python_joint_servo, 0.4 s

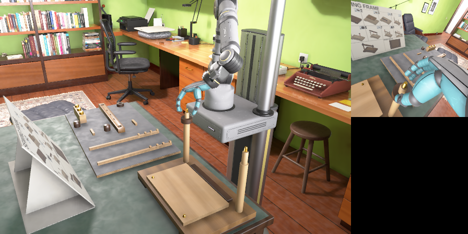R joints -59 -2 -2 125 -50 66 154, 357 207 232, 40 21 -89, 47 -88 0, 42, tips 12 11 105, 20 66 105, 6 66 105. Torso joints 592. Base. Camera 829 972 620, -44 -79 -42, -87 49 0
arm.servo_j([-1.029, -0.040, -0.030, 2.189, -0.874, 1.152, 2.680])
arm.gripper.move(0.042)
arm.move_thumb(0.012, 0.011, 0.105)
arm.move_index(0.020, 0.066, 0.105)
arm.move_middle(0.006, 0.066, 0.105)
torso.move(0.592)
base.move(0.000, 0.000, 0.000)

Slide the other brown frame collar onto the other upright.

arm.servo_j([-0.903, -0.165, -0.138, 2.149, -0.866, 1.208, 2.500])
arm.gripper.move(0.054)
arm.move_thumb(0.012, 0.006, 0.105)
arm.move_index(0.020, 0.072, 0.105)
arm.move_middle(0.006, 0.073, 0.105)
